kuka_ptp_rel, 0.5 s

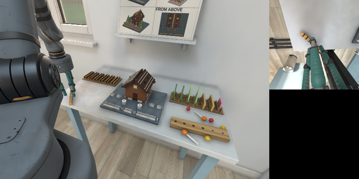R joints -39 -2 31 120 -9 34 -10, 427 307 858, 0 0 -100, 67 -74 0, 42. Torso joints 733. Base. Camera 48 -207 1248, 77 29 -56, 36 -93 1

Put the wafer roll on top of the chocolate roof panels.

PTP_REL {A1 0.01, A2 0.15, A3 3.22, A4 0.40, A5 1.07, A6 -4.24, A7 1.02}
